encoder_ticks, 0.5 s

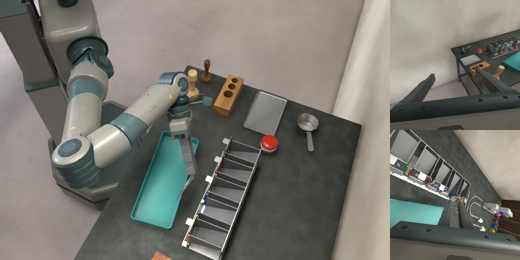R joints 41 114 -29 141 77 -109 -127, 281 -641 1016, -1 -67 -74, -37 -68 63, 19. L joints 72 35 -34 120 -99 78 18, 600 52 1122, 43 -75 -50, -86 -51 3, 128. Torso joints 574. Camera 102 -1121 2051, 19 50 -85, 95 -32 3
2509,3341,1716,3648,2919,803,608,19,2872,2447,1657,3413,925,2941,2247,128,574

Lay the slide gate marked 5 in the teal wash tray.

2167,3298,1936,3653,3028,743,467,0,2872,2447,1658,3414,926,2941,2247,128,574
